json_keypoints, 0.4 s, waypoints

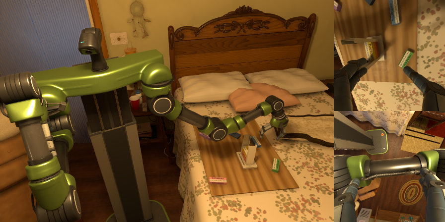R 259 -219 1409, 0 0 -100, 100 0 0, 126, tips 0 -75 146, 12 74 147, -12 74 147. L 175 859 956, -11 -16 -98, 49 85 -20, 79, tips 0 40 145, 12 -57 147, -12 -56 147. Base. Camera 951 -52 1881, -79 28 -55, 37 93 -7
{"right": {"points": [259.1, -218.7, 1529.4, 185.8, -218.8, 1409.5, 331.9, -218.8, 1409.3], "thumb": [0.0, -74.9, 145.6], "index": [11.5, 73.6, 146.7], "middle": [-11.5, 73.6, 146.7]}, "left": {"points": [187.6, 878.6, 1073.9, 198.9, 900.9, 946.5, 150.1, 816.8, 966.0], "thumb": [0.0, 39.7, 145.2], "index": [11.5, -56.6, 146.6], "middle": [-11.5, -56.4, 146.6]}, "base": [0.0, 0.0, 0.000]}

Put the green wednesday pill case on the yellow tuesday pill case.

{"right": {"points": [257.7, -218.9, 1529.6, 184.6, -218.8, 1409.7, 330.7, -218.9, 1409.6], "thumb": [0.0, -74.8, 145.6]}, "left": {"points": [229.2, 883.4, 962.9, 250.5, 914.8, 841.4, 190.5, 854.7, 845.0], "thumb": [0.0, 40.0, 145.5], "index": [11.5, -43.7, 146.7], "middle": [-11.5, -43.7, 146.8]}, "base": [-0.3, 0.1, 0.000]}
